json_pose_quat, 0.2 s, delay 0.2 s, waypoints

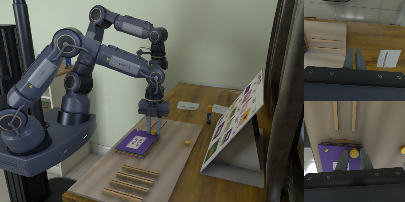R 526 29 47, 0 -1 -100, 99 14 0, 28. L 455 263 160, 0 0 -100, 2 100 0, 6. Base. Camera 838 -817 510, -33 88 -35, 93 36 1
{"right": {"position": [0.526, 0.029, 0.047], "rotation": [0.001, 0.656, 0.754, -0.003], "gripper": 0.028}, "left": {"position": [0.455, 0.263, 0.160], "rotation": [0.002, 0.008, 1.000, -0.001], "gripper": 0.006}, "base": [0.000, 0.000, 0.000]}

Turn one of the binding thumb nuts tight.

{"right": {"position": [0.526, 0.029, 0.048], "rotation": [0.000, 0.272, 0.962, 0.000]}, "left": {"position": [0.456, 0.262, 0.160], "gripper": 0.008}}
